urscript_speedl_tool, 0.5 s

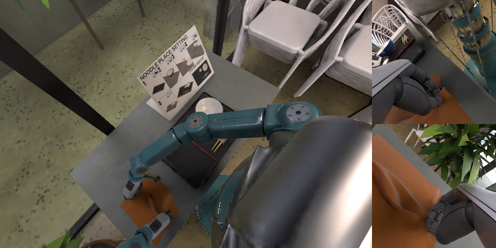R -283 869 38, -1 100 -1, -64 -1 -77, 1, tips 17 46 117, 21 58 122, 4 67 123. L -145 861 -86, 0 100 0, -67 0 -74, 0, tips 14 -45 122, 21 -58 125, 4 -56 124. Base. Camera 1681, -6 91 40, 100 6 0

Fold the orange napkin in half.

speedl(in_tool([0.001, -0.010, 0.001, 0.00, 0.00, 0.00]), a=5) # right
rq_move(180) # right
set_thumb([-0.006, -0.033, 0.010]) # right
set_index([0.002, 0.019, 0.006]) # right
set_middle([0.000, 0.004, 0.004]) # right
speedl(in_tool([0.000, 0.000, 0.000, 0.00, 0.00, 0.00]), a=5) # left
rq_move(255) # left
set_thumb([0.000, 0.000, 0.000]) # left
set_index([0.000, 0.000, 0.000]) # left
set_middle([0.000, 0.000, 0.000]) # left
set_base([0.000, 0.000, 0.000])
